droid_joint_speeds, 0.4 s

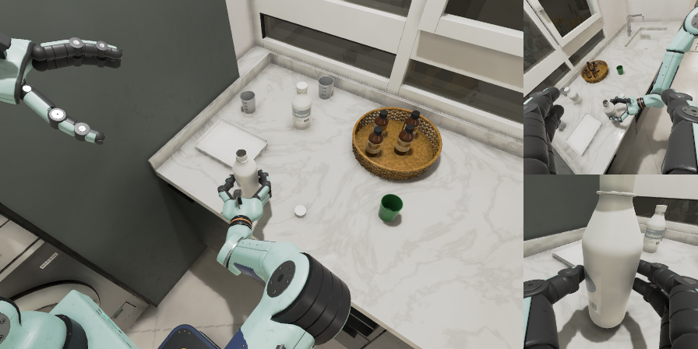R joints 2 65 20 112 4 -64 70, 709 106 109, 79 56 -26, 58 -82 0, 67, tips 0 -46 176, 15 43 178, -15 42 178. L joints 21 -16 14 108 20 66 -15, 505 210 564, 58 -61 -54, -79 -58 -20, 152, tips 0 88 177, 15 -87 178, -15 -87 178. Torso joints 528. Camera 335 -329 934, 41 40 -82, 60 -80 -10

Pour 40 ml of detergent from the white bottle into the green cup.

[0.04, -0.40, -0.06, 0.09, -0.02, 0.28, -0.11, 0.66, 0.000, 0.003, -0.001, 0.000, -0.005, -0.003, 0.000, -0.005, -0.003, -0.07, 0.33, 0.35, 0.00, -0.08, -0.41, 0.35, 0.20, 0.000, -0.029, 0.001, 0.000, 0.037, 0.001, 0.000, 0.037, 0.001, -0.001]
